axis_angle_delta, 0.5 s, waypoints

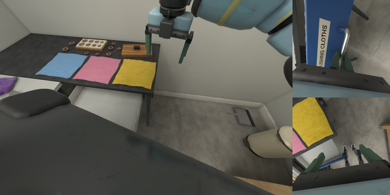R 512 91 1044, 0 0 -100, 0 -100 0, 110. L 166 354 667, 76 17 -62, -60 -16 -78, 12. Base. Head 23 57. Camera 194 28 1257, 50 21 -84, 39 -92 0

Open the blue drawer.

right position: -0.2 0.0 0.1; rotation: 0.51 -0.85 -0.13 0.1
left position: -1.1 0.0 0.4; rotation: 0.83 0.26 0.49 0.9; gripper: 3.0
